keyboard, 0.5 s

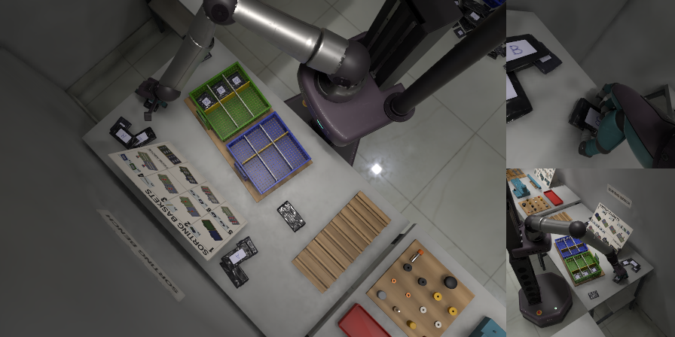R -373 1201 458, 0 100 0, -88 0 47, 30, tips 15 15 110, 16 77 109, 7 44 63, -10 42 57, -22 42 51. Base. Camera 1972, 0 99 16, 100 0 0

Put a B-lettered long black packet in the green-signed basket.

> d1 r11 x15 middle 0 1 -1
